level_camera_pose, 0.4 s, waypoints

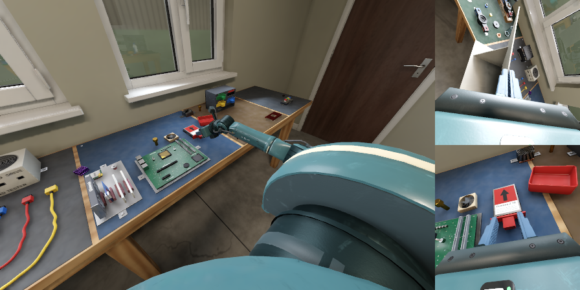R -84 422 653, -57 56 60, 73 1 69, 41. L -550 26 -289, -68 65 35, -2 -50 87, 2. Base. Head -42 38. Camera 463, 0 62 79, 100 0 0
R479606413443556560573501569041 L363507178432565535498450587002 B500500500 E500500

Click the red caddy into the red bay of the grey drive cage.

R478611414443556560573501569041 L363506178432565536498450587000
